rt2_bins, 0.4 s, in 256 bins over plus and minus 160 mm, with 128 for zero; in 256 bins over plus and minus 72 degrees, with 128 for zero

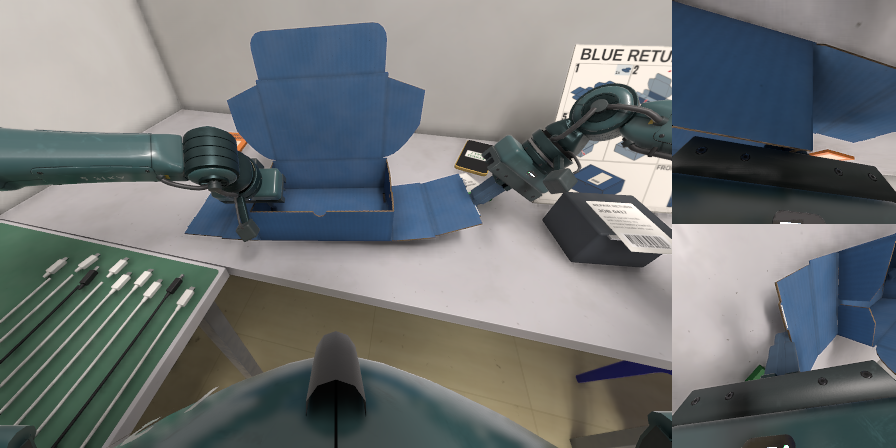R 480 -251 51, 12 52 -85, 7 85 53, 0. L 515 136 24, 56 -10 -82, 7 99 -8, 3. Base. Head 0 45. Camera 110 0 365, 71 0 -71, 0 -100 0

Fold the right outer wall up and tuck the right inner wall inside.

0 130 150 132 120 129 128 255 128 127 128 135 127 129 254 128 128 128 128 128
